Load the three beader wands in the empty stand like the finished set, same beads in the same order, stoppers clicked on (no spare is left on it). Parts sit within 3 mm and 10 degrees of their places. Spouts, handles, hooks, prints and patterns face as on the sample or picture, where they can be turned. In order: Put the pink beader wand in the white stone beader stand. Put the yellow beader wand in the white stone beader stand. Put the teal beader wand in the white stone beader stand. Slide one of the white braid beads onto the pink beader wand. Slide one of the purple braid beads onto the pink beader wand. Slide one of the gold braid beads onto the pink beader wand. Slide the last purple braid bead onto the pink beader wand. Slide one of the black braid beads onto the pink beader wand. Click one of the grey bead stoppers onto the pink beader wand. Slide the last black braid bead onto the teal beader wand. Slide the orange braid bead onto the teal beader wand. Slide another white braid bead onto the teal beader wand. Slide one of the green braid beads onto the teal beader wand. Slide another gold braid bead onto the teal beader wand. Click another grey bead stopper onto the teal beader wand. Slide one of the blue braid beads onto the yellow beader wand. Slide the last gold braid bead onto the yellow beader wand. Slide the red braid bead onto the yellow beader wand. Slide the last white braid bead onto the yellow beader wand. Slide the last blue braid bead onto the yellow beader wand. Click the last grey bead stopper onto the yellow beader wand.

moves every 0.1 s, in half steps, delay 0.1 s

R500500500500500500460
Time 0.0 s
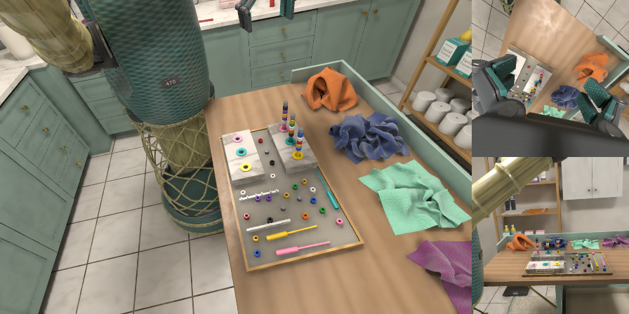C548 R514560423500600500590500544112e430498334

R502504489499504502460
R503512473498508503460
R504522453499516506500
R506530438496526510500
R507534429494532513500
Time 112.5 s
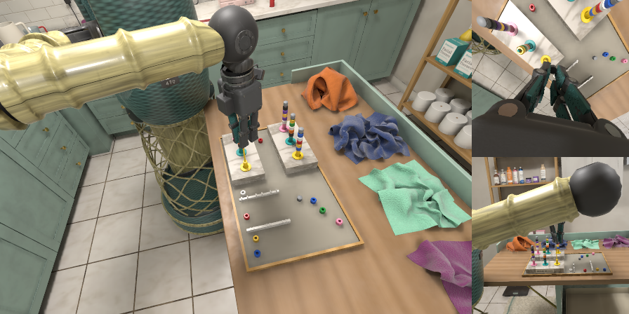C548 R494596357501600499564498423012e385532303

R465500563501484503500e504500500
R478512538502488501500e503504499
R490516520
R497514508502498501500
hold
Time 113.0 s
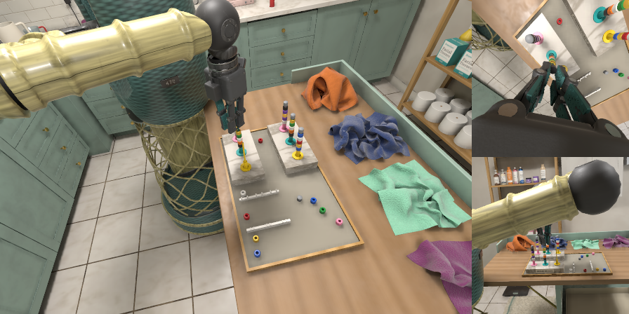C548 R487598369501600499571499430012e385531303

hold
hold
R500510500
R500522500
R500522500
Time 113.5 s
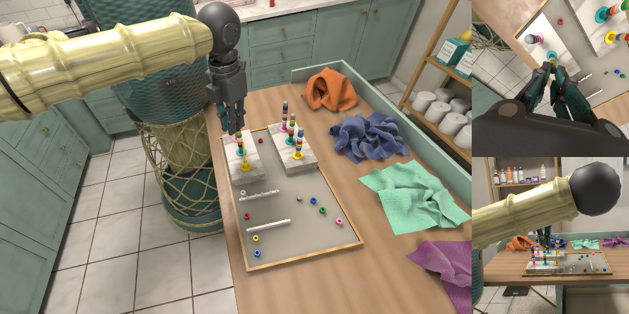C548 R487600369500600500572500430012e386532303

R500514500
R500508500
hold
hold
R500504500
R500502500500500500510
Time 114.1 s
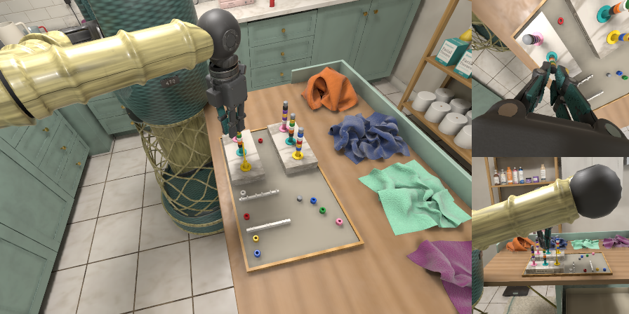C548 R487601369501600500572499430012e386533303

R500502500500500500509
hold
R502498501
hold
hold
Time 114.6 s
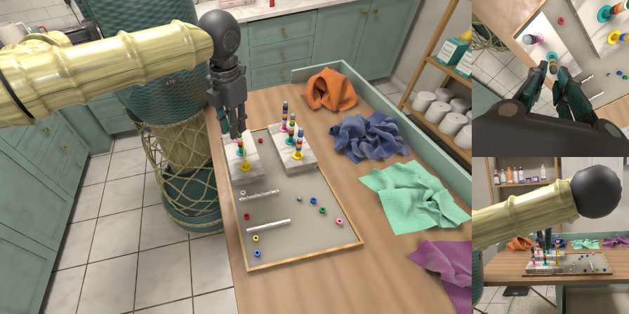C548 R487602369501600500572499430021e386533303

hold
R500476500500498500500
R505454496500494500500
R530458479500486500500e513490506
R559482459499478502500e532510501
R576514446499474502500e548528499
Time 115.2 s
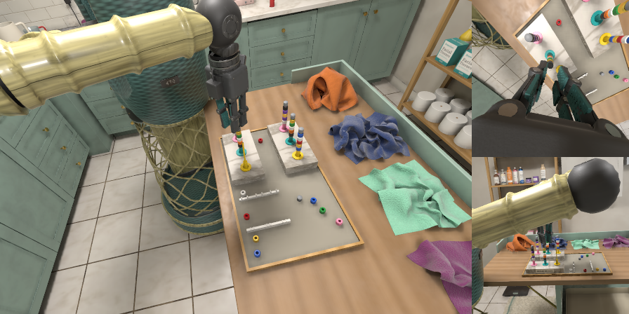C548 R489595367501600500575499434021e386530303

R579536446500474500500
R579548446500474500500
R577556445498474499500
R579558446498474499500
R578558447499474497500
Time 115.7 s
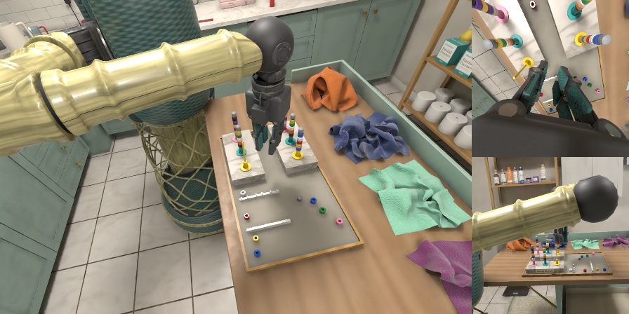C548 R511604352500600500589500455021e400540304

R575558448499474497500
R573560447498474499500e550548508
R568556453498478499500
R555550461497482498500
R534538476497486498500
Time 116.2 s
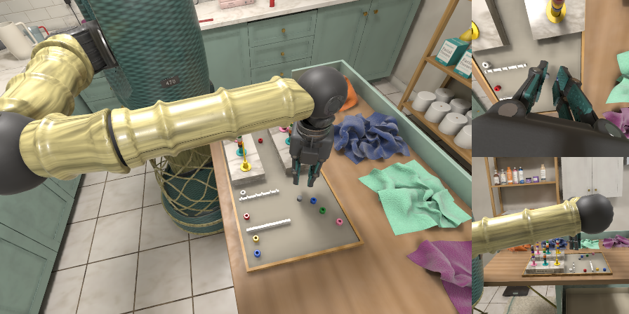C548 R531619338500600501597501477021e414551306

R516526489498490499500
R508514495
hold
hold
hold
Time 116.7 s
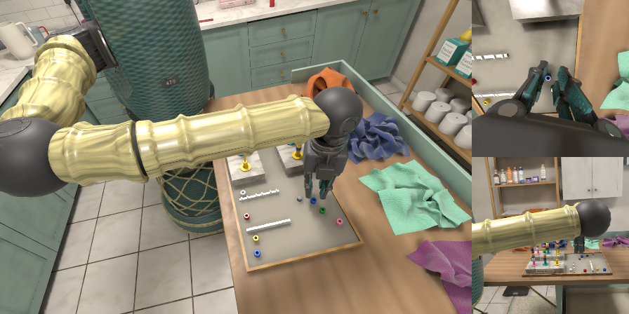C548 R536625334500600500599500484021e419555307

R500518500
R500534500
R499536502
R500524500
R500510500
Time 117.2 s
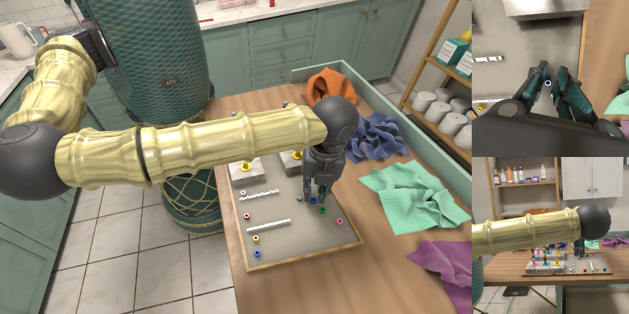C548 R536631334500600500599500484021e419558307

hold
R500500500500500500479
hold
hold
hold
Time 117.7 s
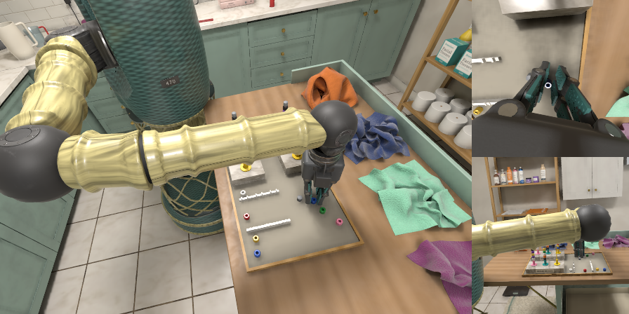C548 R536632334500600500599500484013e419558307

hold
hold
R498476503
R490452508500496500500
R466436521500492500500e466468490
R442434537500490500500e452468486
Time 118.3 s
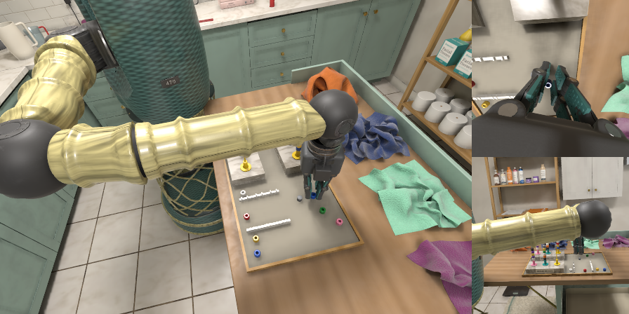C548 R534625335500600499599499486013e418555307

R427436544500488500500
R423440548502486501500
R420444549502486501500
R419446551502486501500
R416448551501486503500e443472493
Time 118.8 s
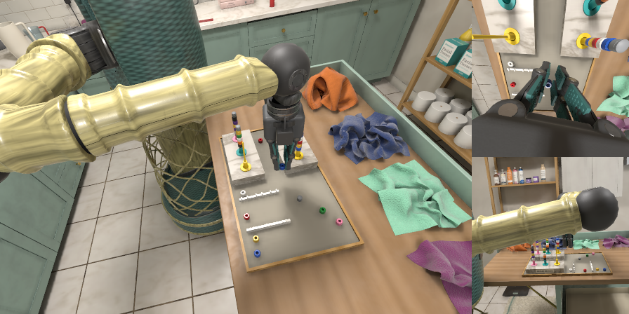C548 R514609347502600499600498498013e402545303

R419448550501488503500e447474495
R426456546502488504500e453476496
R438466539502490504500e457478497
R458484526502494501500e472490499
R477500514502496501500e487502499
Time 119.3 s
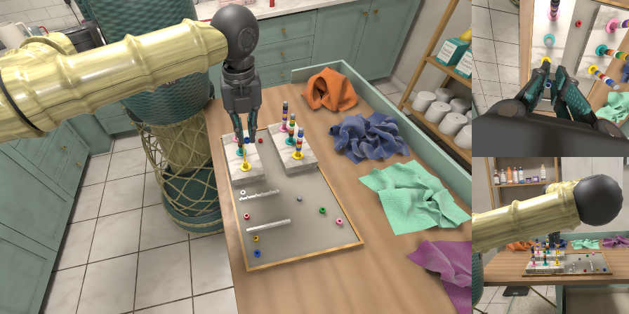C548 R494597359501600499600499509013e388538302

R491506506e497506498
hold
hold
hold
R500512500
R500526500
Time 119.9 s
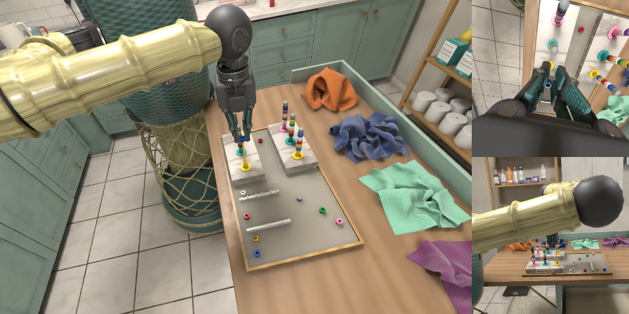C548 R492598360501600500599499510013e386538301

R500546500
R500562500
R502568501e504538493
R500564500e508542495
R500546500
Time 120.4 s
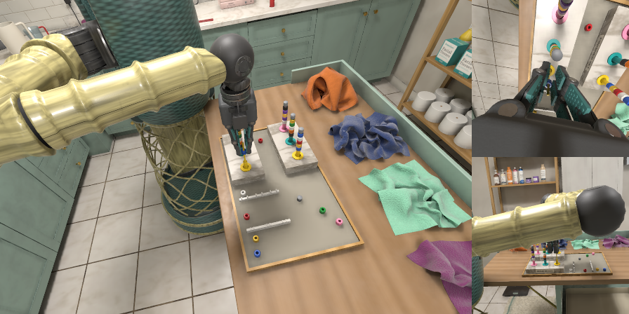C548 R492611360500600500600500510013e387545300

R499526502500500500510
R501510503498500499508
R502502501
hold
hold
